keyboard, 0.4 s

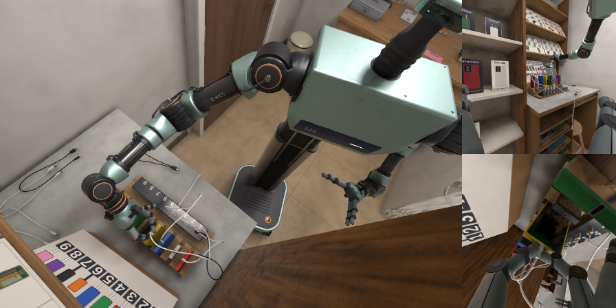R -178 801 75, 47 78 -42, 9 43 90, 46, tips 0 -9 145, 12 104 128, -12 6 143. L 506 801 214, -94 -20 -27, -29 5 96, 126, tips 0 96 132, 12 -103 128, -12 -103 128. Base. Camera 1848, 11 90 43, 99 -12 0

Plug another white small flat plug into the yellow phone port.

R> z14 thumb 0 -21 4 middle 0 22 5
